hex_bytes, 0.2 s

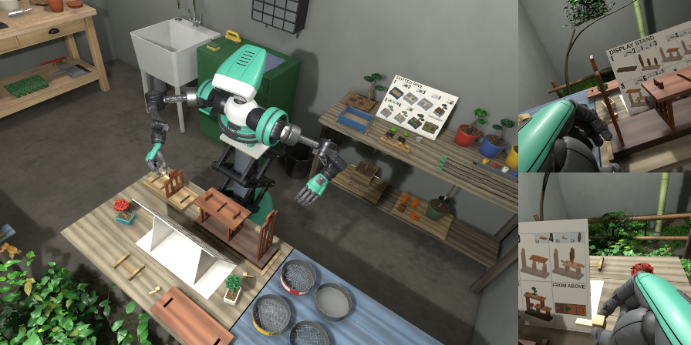R -345 1089 1087, 50 74 -45, -68 1 -73, 1, tips 16 36 124, 16 60 125, 7 44 67, -10 40 60, -20 37 56. L 271 1070 970, -46 88 -6, 48 31 82, 29, tips 15 -25 124, 21 -68 125, 4 -69 125, -12 -69 122, -28 -72 109. Base. Camera 2112, 6 69 72, 100 -9 0

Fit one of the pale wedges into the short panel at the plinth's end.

99C72495E8187FF7E6FFF800800800800800800800800800800800800800800800800800800800800800B22800800800800800800800800800800800800800800800800800800
